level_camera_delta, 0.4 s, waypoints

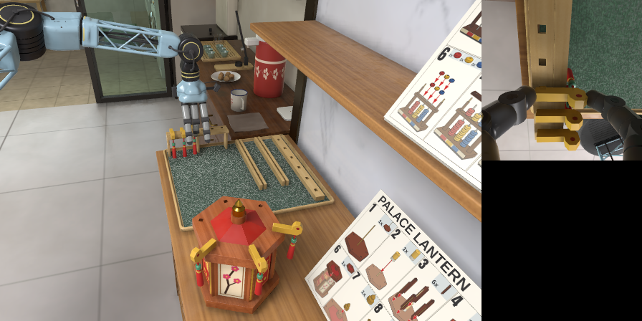R -151 620 1113, 1 100 -6, 28 -6 -96, 57, tips 0 -42 176, 30 101 174, 0 38 177, -30 101 174. Base. Camera 1533, 2 57 82, 100 -3 0

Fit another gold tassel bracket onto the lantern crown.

R508443479499500500486t500531491i500496501m500457484r500498501 B500500500
